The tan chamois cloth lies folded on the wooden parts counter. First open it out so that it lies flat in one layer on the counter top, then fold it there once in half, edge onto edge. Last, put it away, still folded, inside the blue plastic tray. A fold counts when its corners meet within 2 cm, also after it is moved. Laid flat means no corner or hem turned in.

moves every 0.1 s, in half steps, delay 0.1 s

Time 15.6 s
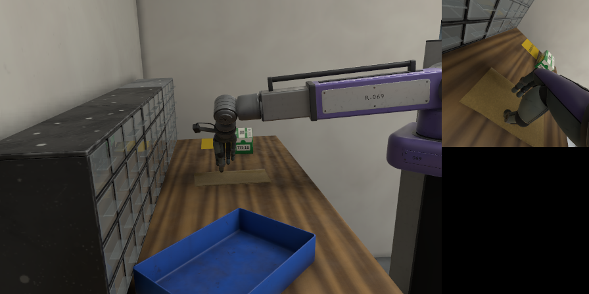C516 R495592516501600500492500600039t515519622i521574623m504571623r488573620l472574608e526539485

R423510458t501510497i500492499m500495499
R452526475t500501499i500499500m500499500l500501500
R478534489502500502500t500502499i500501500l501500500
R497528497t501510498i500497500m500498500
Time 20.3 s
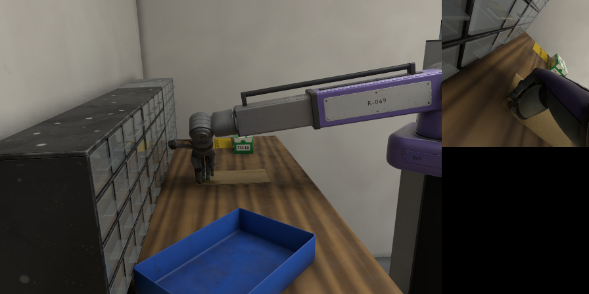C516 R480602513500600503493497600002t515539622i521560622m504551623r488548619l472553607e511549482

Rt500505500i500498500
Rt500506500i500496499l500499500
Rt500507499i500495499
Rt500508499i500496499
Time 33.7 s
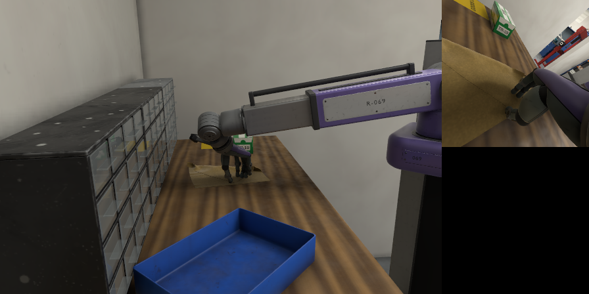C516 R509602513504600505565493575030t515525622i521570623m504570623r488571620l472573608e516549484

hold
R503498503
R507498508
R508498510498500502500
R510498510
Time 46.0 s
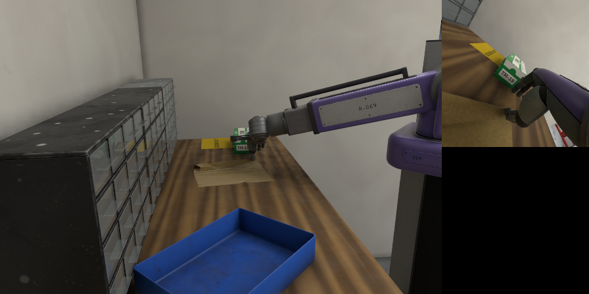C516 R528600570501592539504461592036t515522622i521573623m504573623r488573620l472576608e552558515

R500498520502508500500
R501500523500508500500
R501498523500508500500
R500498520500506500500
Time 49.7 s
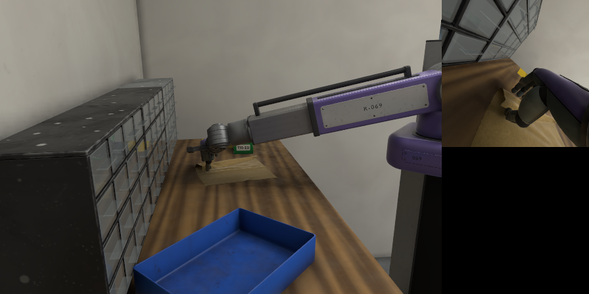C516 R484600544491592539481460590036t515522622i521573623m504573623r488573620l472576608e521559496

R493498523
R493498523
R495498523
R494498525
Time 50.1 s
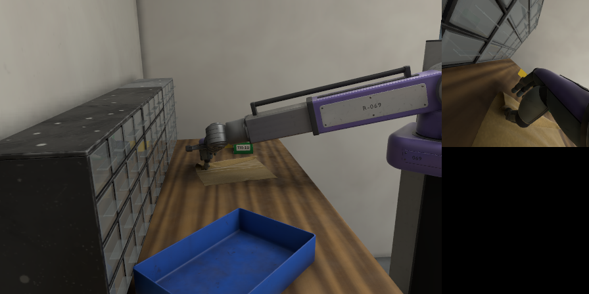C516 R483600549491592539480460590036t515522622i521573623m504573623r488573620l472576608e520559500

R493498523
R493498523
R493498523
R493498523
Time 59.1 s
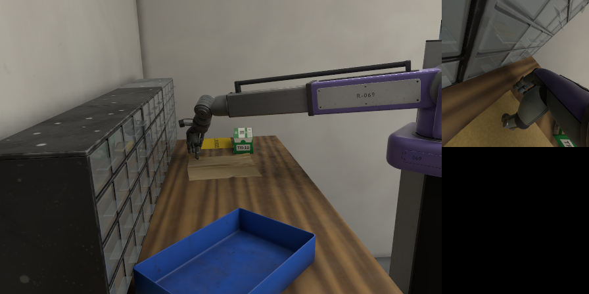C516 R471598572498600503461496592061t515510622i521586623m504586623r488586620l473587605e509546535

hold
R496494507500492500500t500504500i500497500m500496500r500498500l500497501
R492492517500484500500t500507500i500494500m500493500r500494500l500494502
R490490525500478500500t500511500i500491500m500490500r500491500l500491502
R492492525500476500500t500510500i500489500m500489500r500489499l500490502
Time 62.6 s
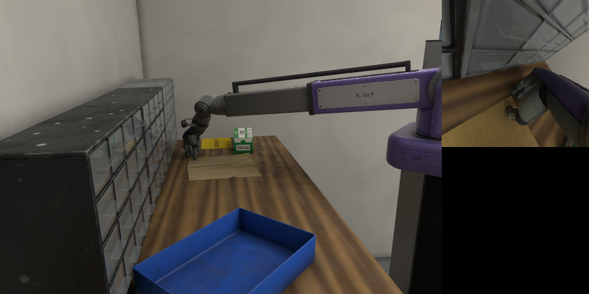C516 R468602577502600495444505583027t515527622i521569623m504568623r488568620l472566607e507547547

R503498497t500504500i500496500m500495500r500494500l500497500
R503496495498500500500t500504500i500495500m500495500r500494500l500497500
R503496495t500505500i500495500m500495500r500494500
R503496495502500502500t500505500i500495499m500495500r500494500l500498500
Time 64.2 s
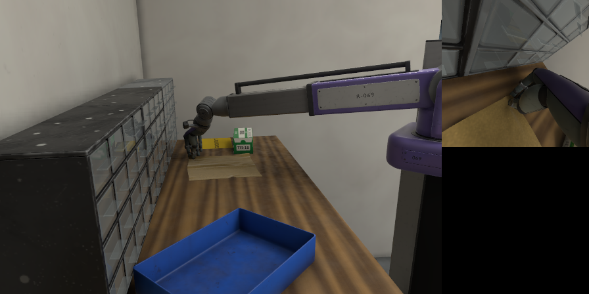C516 R469602576500600499444501583000t516544623i521560622m503552625r488548620l472552606e509548543

Rt500510495i499500500m501493497r500502500
Ri500499500l500499500
hold
Rt499508497
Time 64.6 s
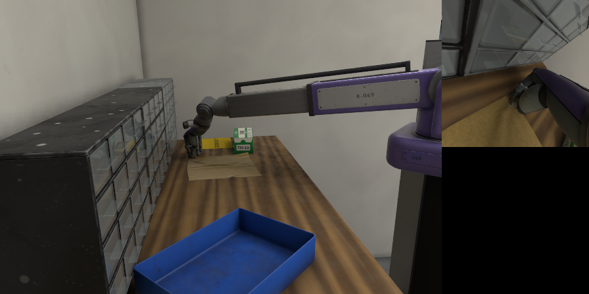C516 R469602576500600499444501583000t517547622i521562623m504551625r488550620l472552607e509548543

hold
hold
R502482492
R503464486
R503444476502502500500
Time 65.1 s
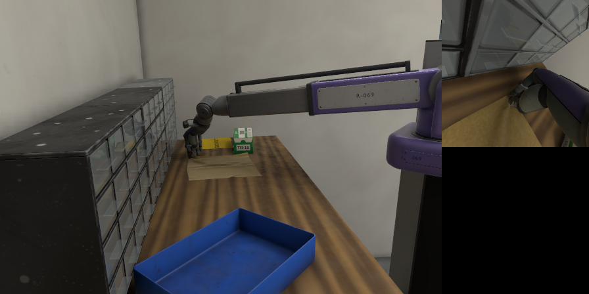C516 R469600575500600499444501583000t517548622i521562623m504551625r488550620l472552607e509547543

R505436466503506503500
R507434452503510503500
R507436442505512503500
R507444434506512501500
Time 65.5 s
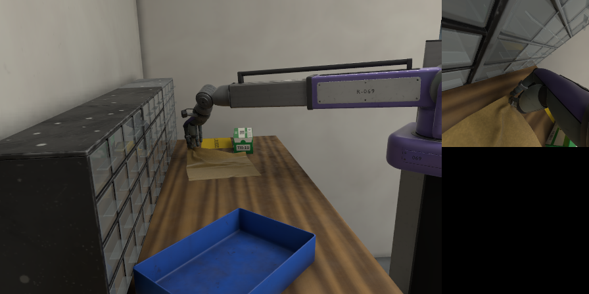C516 R469588568499600501448499585000t517548622i521562623m504551625r488550620l472552607e510538537

R508454426506512501500
R508466420505512503500
R508480416505512503500
R509492412505512503500
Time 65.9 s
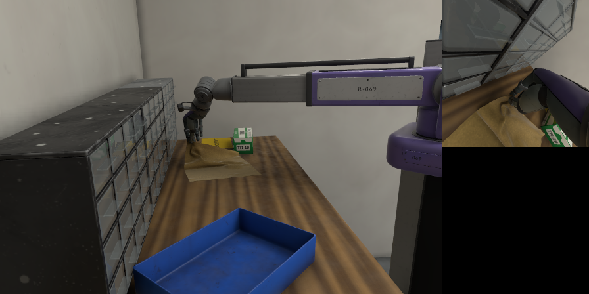C516 R471580554497600505455494589000t517548622i521562623m504551625r488550620l472552607e511531522

R509502412506512501500
R508516416506512501500
R508528420505514503500
R508542426505514503500
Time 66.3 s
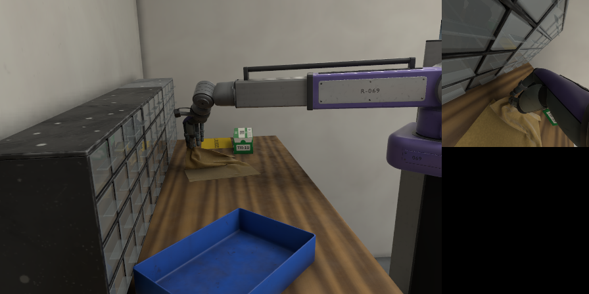C516 R472581540496600509462490592000t517548622i521562623m504551625r488550620l472552607e512533505

R507550432505512503500
R505554440504508501500
R505550450502506500500
R503542466
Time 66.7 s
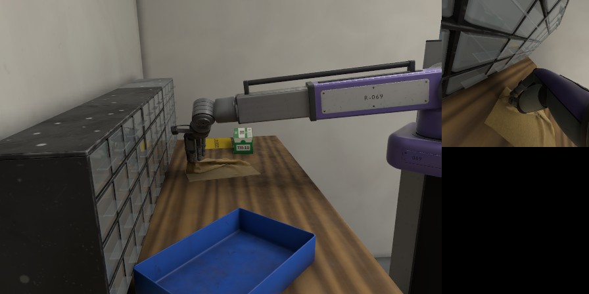C516 R473590527495599513469486594000t517548622i521562623m504551625r488550620l472552607e512542491

R502532480
R502520490
hold
hold
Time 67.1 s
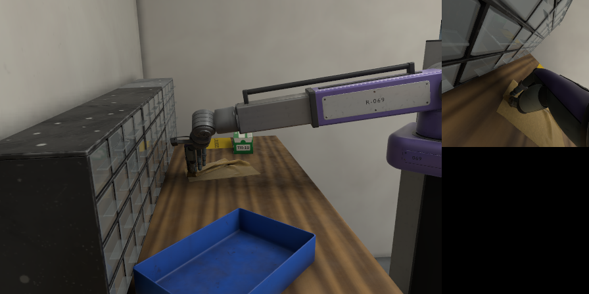C516 R473597522496599514471486595000t517548622i521562623m504551625r488550620l472552607e512548487

hold
hold
hold
R502498502
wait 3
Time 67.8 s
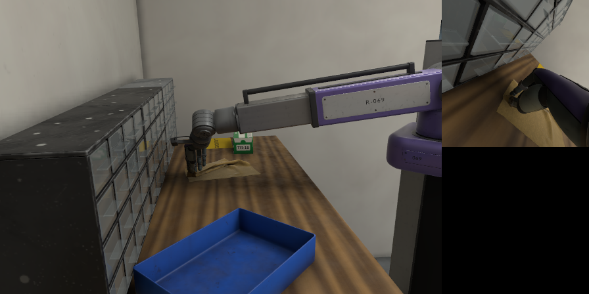C516 R473597522496599513471486595000t517548622i521562623m504551625r488550620l472552607e512548487

R504500493
R505504485
R507508479
R507510477
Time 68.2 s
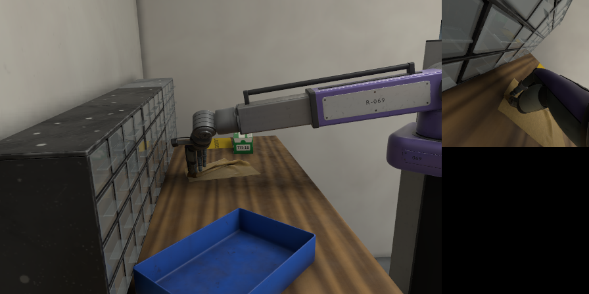C516 R474598521496599513471486595000t517548622i521562623m504551625r488550620l472552607e512548486

R509510479
R508510483
hold
hold
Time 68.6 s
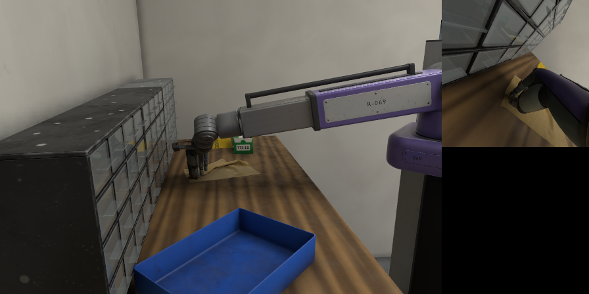C516 R475600517496599514471486594000t517548622i521562623m504551625r488550620l472552607e514550483

hold
Rt499506497
Rt498499499i500501500m500503500r499505500l499505501
Rt498486500i500506500m500512499r500513501l498511502
Rt498479501i500510501m500521499r500520500l499518501
Rt498475500i500510500m500519498r501514500
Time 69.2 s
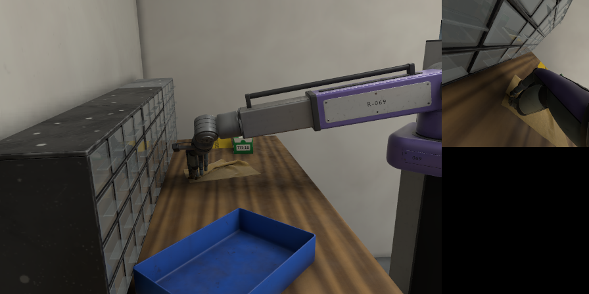C516 R475600517496599513471486595004t516542621i521565623m504557624r487558620l471559608e514550482

Rt499484500i500506500m500512499r501507499l501509500
Rt500493499i500501499r500506499l501507499
Rt500498500m500501500
hold
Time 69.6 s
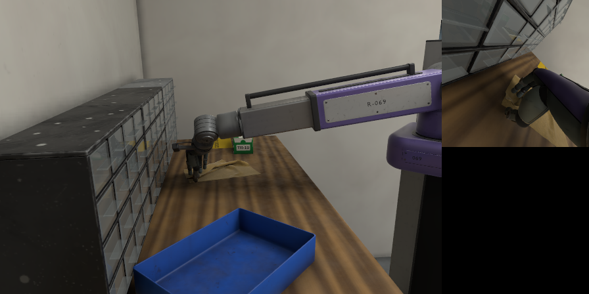C516 R475600517496599513471486595034t515523621i521572623m504572623r488570619l472572608e514550482

Rr500501500
hold
R503498497
R504496493
R504492491
R502490492
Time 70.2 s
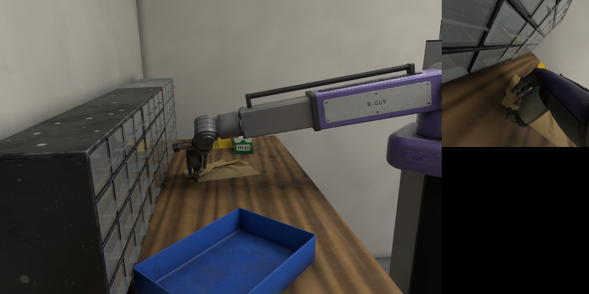C516 R475600516496599513471486595034t515523622i521572623m504572623r488573619l472574608e514550482

R504484493
R503478495
R503468497
R500462500
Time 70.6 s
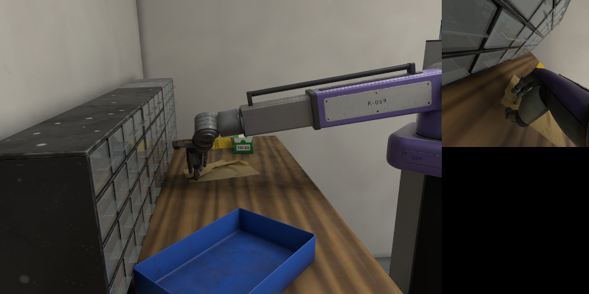C516 R476597515496599513471486595034t515523622i521572623m504572623r488573619l472574608e515548481

R505458507
R511460517
R519470535498506500500
R527480553498512500500
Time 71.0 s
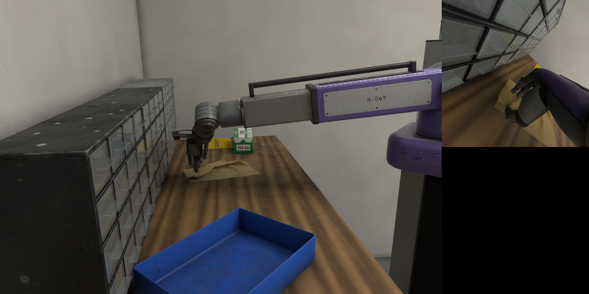C516 R476590516496599513471486595034t515523622i521572623m504572623r488573619l472574608e515542482

R534488567494522499500
R536490569492528498500
R536492567492532498500
R532494560494530499500
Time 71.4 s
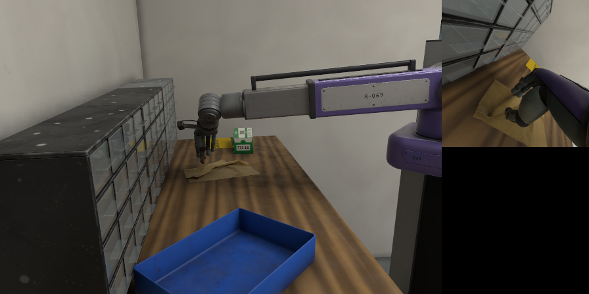C516 R482587527498599510483490598034t515523622i521572623m504572623r488573619l472574608e517538492

R526494551494526499500
R520496539494520499500
R513496523
hold
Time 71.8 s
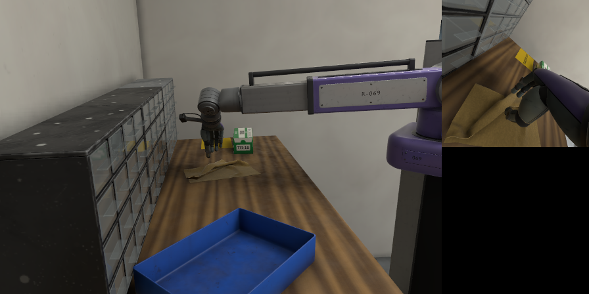C516 R487586537500600506500494600034t515523622i521572623m504572623r488573619l472574608e516536501

hold
hold
hold
hold
R516500510500510500500
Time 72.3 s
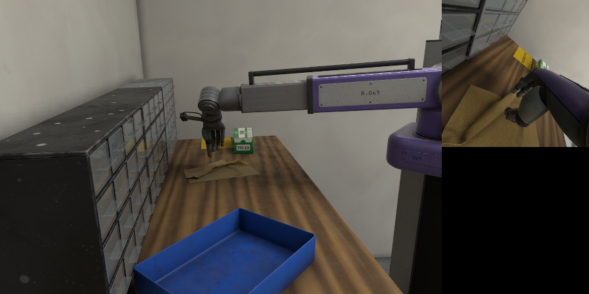C516 R488586539500600505501495600034t515523622i521572623m504572623r488573619l472574608e516536502

R532500523500522500500
R549498538500530500500
R556498543500534500500
R559498548498538500500
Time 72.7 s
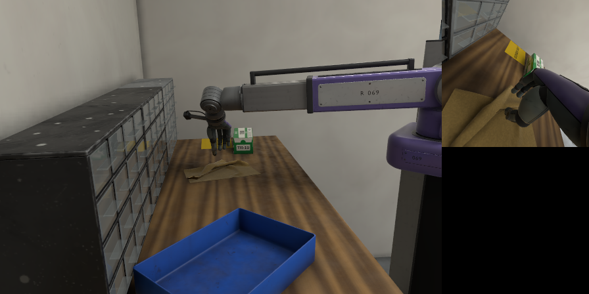C516 R495586544501600505516495599034t515523622i521572623m504572623r488573619l472574608e517536505

R559500548498538500500
R559498548498538500500
R558498544500534500500
R547498537500528500500
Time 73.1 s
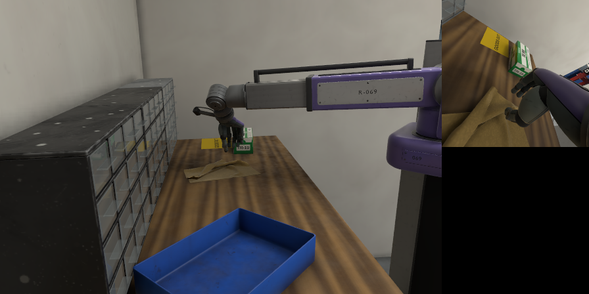C516 R506587553501600503540497592034t515523622i521572623m504572623r488573619l472574608e521536514

R537500529500518500500
R521500515500510498500
R509498506
R502498500
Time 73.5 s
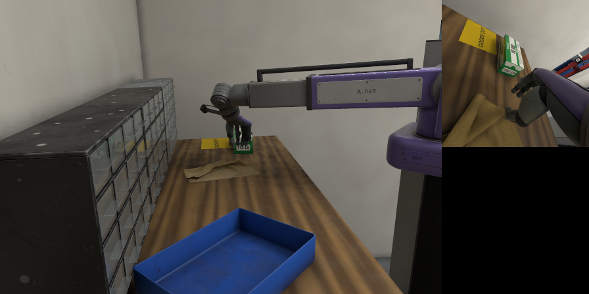C516 R512587558502600503550497586034t515523622i521572623m504572623r488573619l472574608e524536521

hold
hold
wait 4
R494502499500484500500
R489504502500468500500
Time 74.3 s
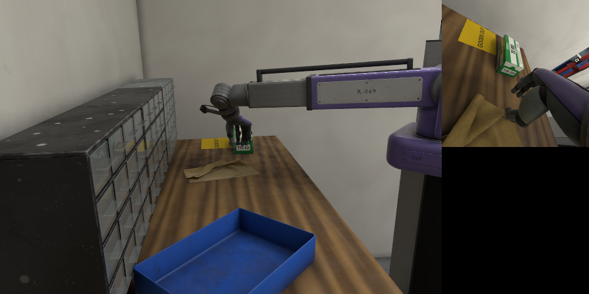C516 R512587558502600503550496587034t515523622i521572623m504572623r488573619l472574608e524536521

R487504501500458500500
R487504503500458502500
R485504503500458502500
R485504503502458502500
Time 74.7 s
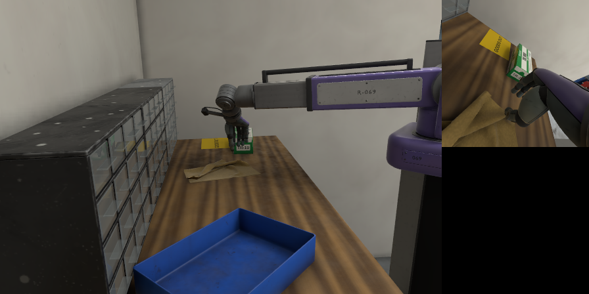C516 R509588559501600503525497597034t515523622i521572623m504572623r488573619l472574608e528537519

R485504503502458500500
R487504503502458500500
R487504503500458500500
R487504503500458502500
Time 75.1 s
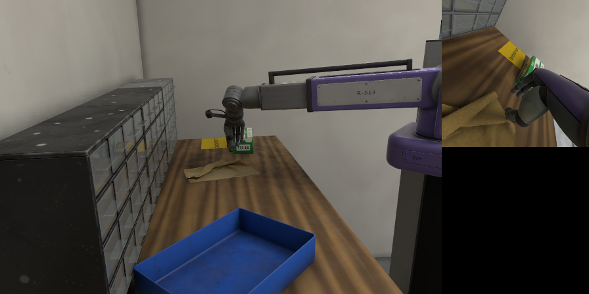C516 R506589559500600504497496600034t515523622i521572623m504572623r488573619l472574608e533538520

R487506503500458502500
R485506503500458502500
R485506503500458500500
R487504505500458500500
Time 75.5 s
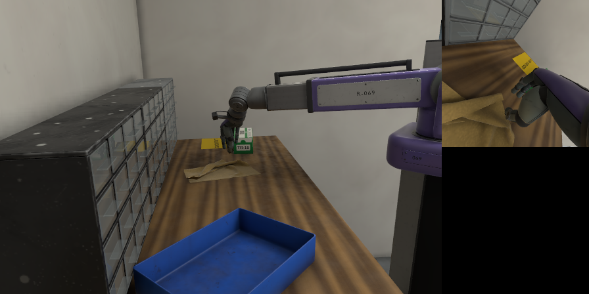C516 R503590560499600504469496595034t515523622i521572623m504572623r488573619l472574608e538539522

R487506505500458502500
R487506503500458502500
R487506503502458502500
R487506503502458500500
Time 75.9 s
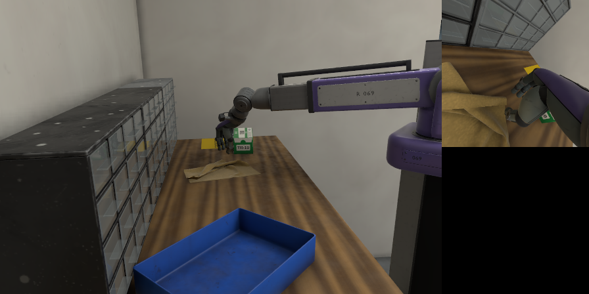C516 R501592561498600503443496582034t515523622i521572623m504572623r488573619l472574608e542540526

R487506503500458500500
R487508503500458500500
R489510502500458502500
R491512502500458502500
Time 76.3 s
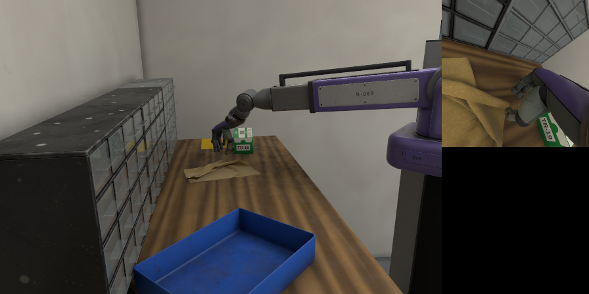C516 R498594562497600503422496563034t515523622i521572623m504572623r488573619l472574608e544541532

R496514501500464500500
R498516502500470500500
R500512500500482500500
hold
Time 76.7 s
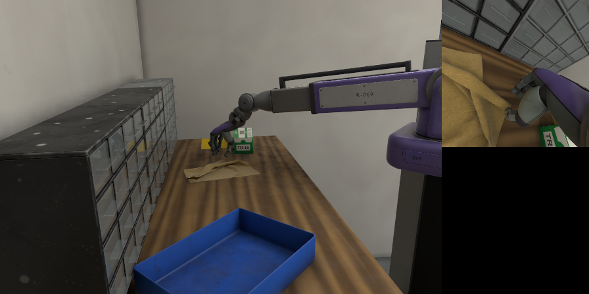C516 R497597563496600502410496544034t515523622i521572623m504572623r488573619l472574608e546544538

hold
hold
R502510498503500505500
R504522501504500509500
R504526501
